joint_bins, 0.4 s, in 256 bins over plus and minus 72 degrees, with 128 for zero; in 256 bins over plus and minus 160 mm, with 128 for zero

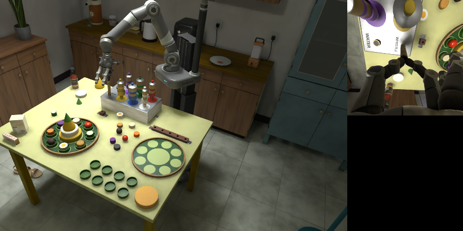R joints 33 19 15 111 -18 55 -67, 534 -153 1112, 6 4 -100, 81 59 7, 0, tips 0 -12 175, 30 114 166, 0 10 178, -30 108 169. Torso joints 871. Base. Camera 1183 1558 2133, -49 -63 -60, -82 56 8

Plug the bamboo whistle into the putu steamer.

128 124 128 127 128 134 126 0 128 130 127 128 120 133 128 125 126 128 124 130 128 128 128 128
